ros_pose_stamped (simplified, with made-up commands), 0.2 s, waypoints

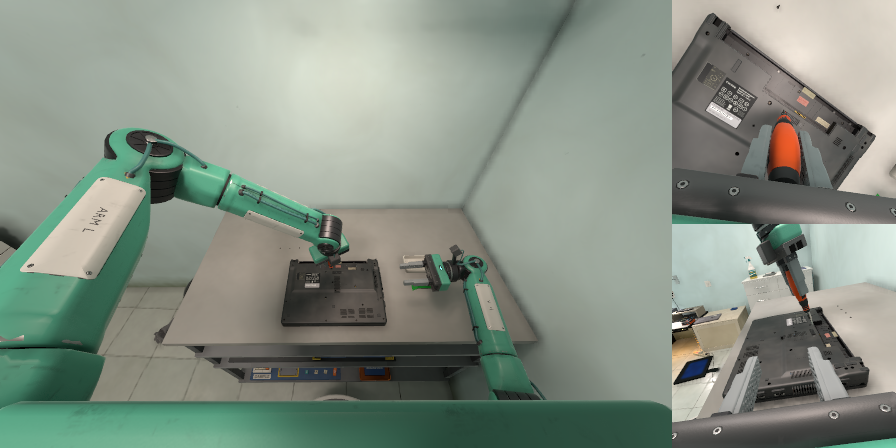R 526 -228 118, -1 99 -12, 100 1 0, 50. L 567 17 137, 26 -2 -97, 42 -90 13, 26. Base. Head 0 46. Camera 136 -1 760, 69 0 -72, 0 -100 0
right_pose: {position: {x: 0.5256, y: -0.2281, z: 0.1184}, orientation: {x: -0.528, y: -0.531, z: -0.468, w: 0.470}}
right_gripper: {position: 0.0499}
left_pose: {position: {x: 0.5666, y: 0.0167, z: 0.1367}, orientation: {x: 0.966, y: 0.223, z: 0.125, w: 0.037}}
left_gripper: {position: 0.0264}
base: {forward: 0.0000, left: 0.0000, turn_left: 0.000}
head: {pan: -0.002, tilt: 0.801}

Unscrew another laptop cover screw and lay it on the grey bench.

right_pose: {position: {x: 0.5257, y: -0.2284, z: 0.1184}, orientation: {x: -0.528, y: -0.531, z: -0.468, w: 0.470}}
left_pose: {position: {x: 0.5414, y: -0.0102, z: 0.1380}, orientation: {x: 0.995, y: -0.015, z: 0.095, w: 0.004}}
left_gripper: {position: 0.0000}
base: {forward: -0.0001, left: -0.0002, turn_left: 0.000}
